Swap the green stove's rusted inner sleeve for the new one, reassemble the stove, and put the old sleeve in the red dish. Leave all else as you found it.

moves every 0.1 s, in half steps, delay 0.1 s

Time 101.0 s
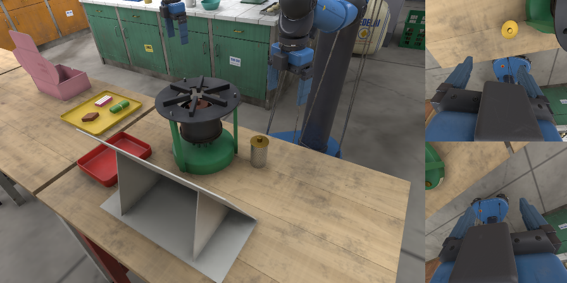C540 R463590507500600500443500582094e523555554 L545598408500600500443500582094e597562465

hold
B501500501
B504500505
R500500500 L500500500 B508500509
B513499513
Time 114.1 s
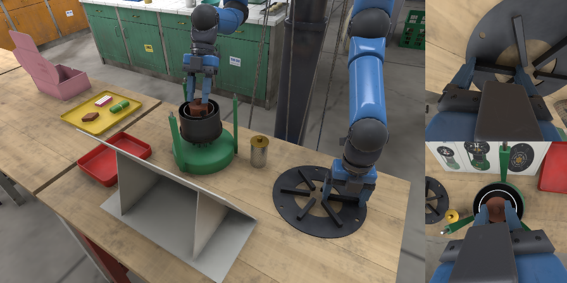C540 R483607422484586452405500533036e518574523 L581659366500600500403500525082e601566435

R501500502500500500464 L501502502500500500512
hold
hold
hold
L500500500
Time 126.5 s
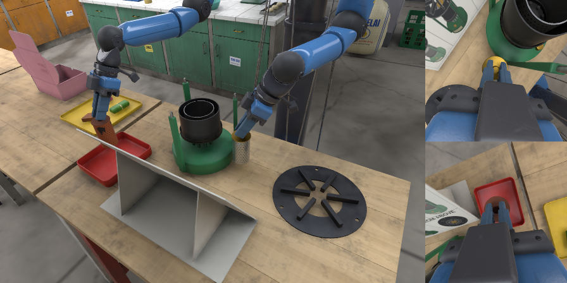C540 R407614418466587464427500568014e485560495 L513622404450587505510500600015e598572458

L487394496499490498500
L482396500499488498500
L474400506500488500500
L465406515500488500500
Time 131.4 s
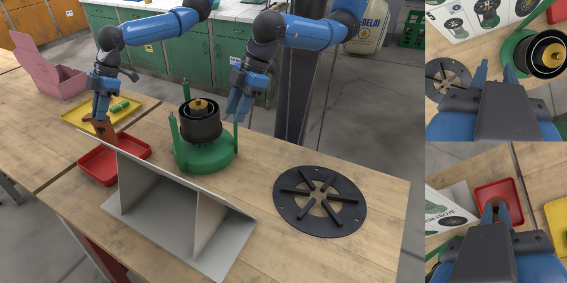C540 R407614418466587464427500568014e485560495 L511607397464591480452500587036e593571457

L589538455505470493500
L590540457505470493508
L590546461505470493500
L590548466505470493507
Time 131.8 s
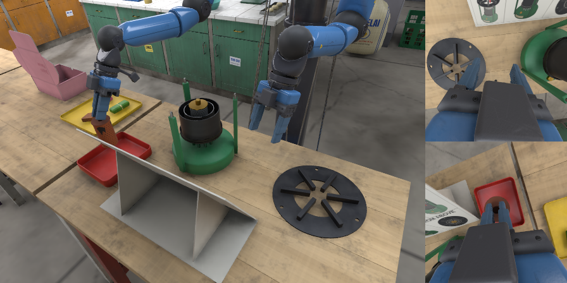C540 R407614418466587463427500568014e485560495 L530615386474594477434499575067e599572458

L591550472505472493500
L590552475507472492508
L590554475508470494500
L588554475506470495507
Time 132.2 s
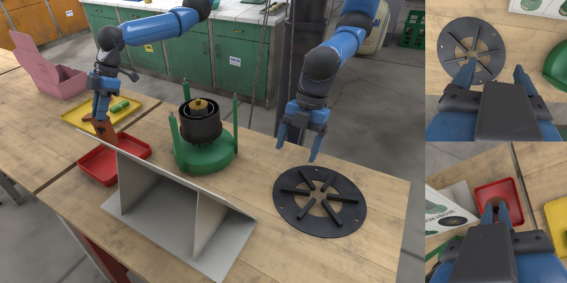C540 R407614418466587463427500568014e485560495 L550626379484596477419500558082e603573459

L589554477506472495500
L588554480507472496506
L580550482507474496500
L571544484507476496500
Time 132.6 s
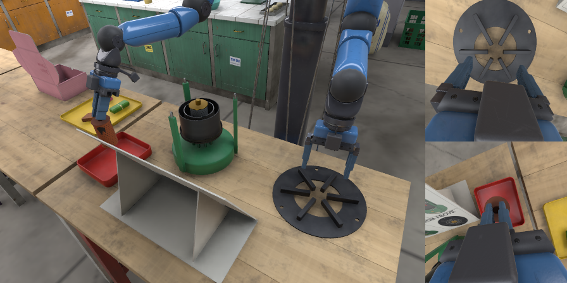C540 R407614418466587463427500568014e485560495 L570639374491598480408499539094e606573459

L554532486505482497500
L534520492504488498500
L516508496
hold
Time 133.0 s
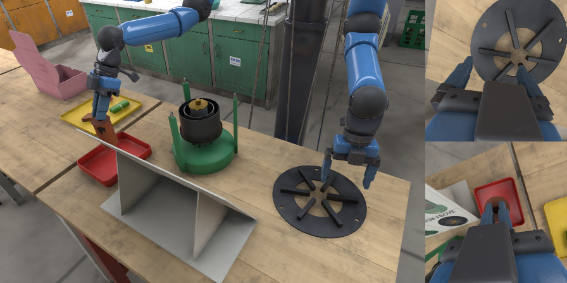C540 R407614418466587464427500568014e485560495 L582646371495599484403499526094e607573456

hold
hold
hold
L500504496504500498500
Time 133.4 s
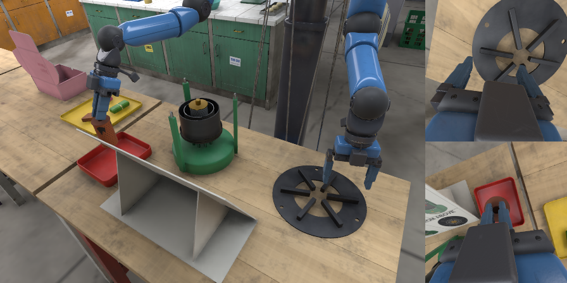C540 R407614418466587464427500568014e485560495 L582647371496599484403500525094e607573455

L497510490510500497500
L495518485516500496500
L494524483518500495500
L493530486516500496500
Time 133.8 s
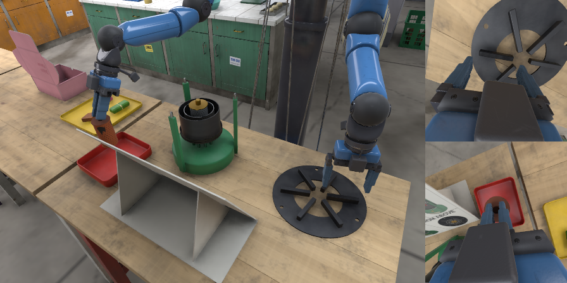C540 R407614418466587463427500568014e485560495 L582649369497600491403500525094e605571449

L495532491512500496500
L500530496
L504524498502500499500
L504516500
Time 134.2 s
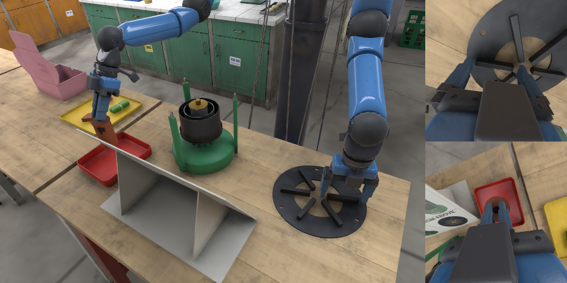C540 R407614418466587464427500568014e485560495 L581656366500600500403500525094e602567438

L502508499
L502504499
hold
L500500500
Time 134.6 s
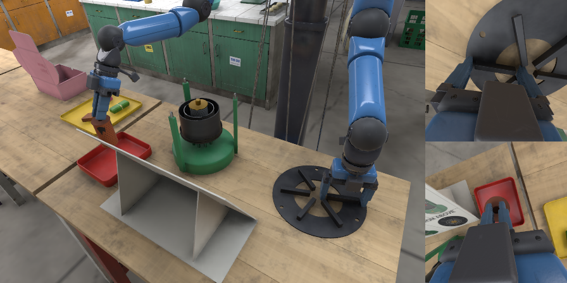C540 R407614418466587464427500568014e485560495 L581659366500600500403500525094e601566436

L500500500500500500460
L501500502500500500460
L500498500500500500460
hold
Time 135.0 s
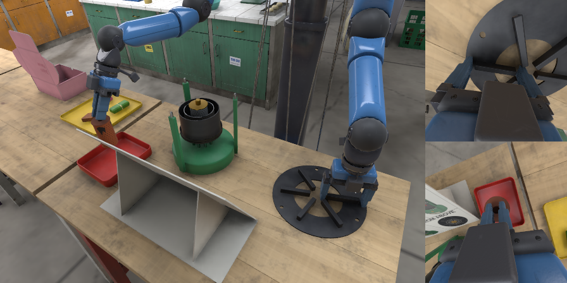C540 R407614418466587464427500568014e485560495 L581659366500600500403500525089e601566436

L500498500500500500460
L500498500500500500490
L500498500500500500490
L500498500500500500490
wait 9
L500492500
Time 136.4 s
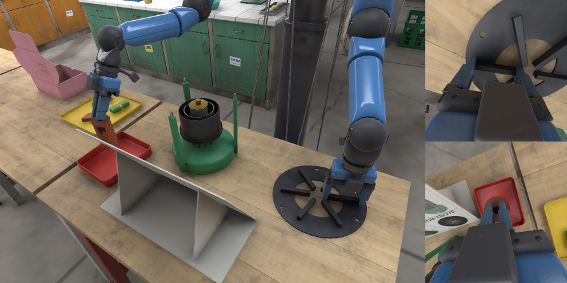C540 R407614418466587464427500568014e485560495 L581659366500600500403500525082e601566436

L500486500
L496472502
L492460502501504502500
L480446501499508503500
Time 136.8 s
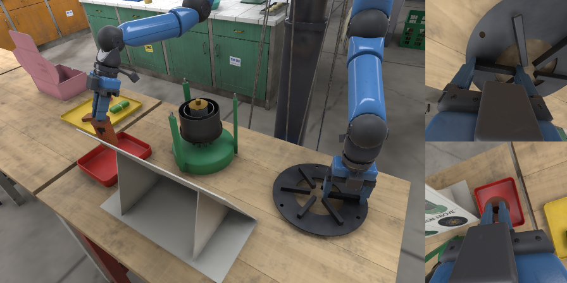C540 R407614418466587464427500568014e485560495 L581655366501600500403501526082e601567437

L466432499499512503500
L449424501501518502500
L437420500501522502500
L430418499501524502500
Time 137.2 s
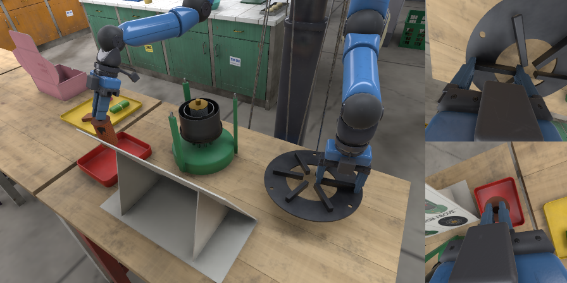C540 R407614418466587464427500568014e485560495 L572641366501600500407501537082e600568440

L428418499501524502500
L426418499501524502500
L427418501502526504500
L426418504502526504500
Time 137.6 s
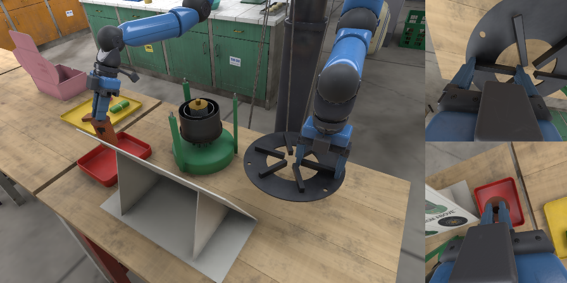C540 R407614418466587464427500568014e485560495 L556623366501600500416501554082e594566438

L425420507501526502500
L424420505501528502500
L424422505501528502500
L424426509501528502500
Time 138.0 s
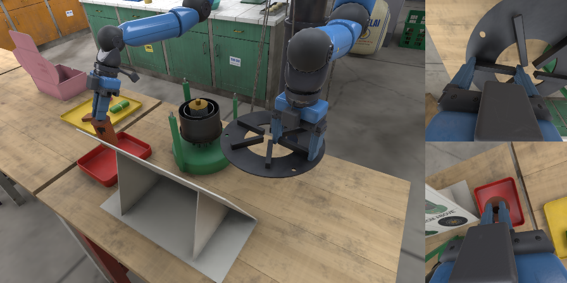C540 R407614418466587464427500568014e485560495 L540606367501600499429501571082e586561433

L423434516501528502500
L421444526501530502500
L422456537501532502500
L421466544502534504500
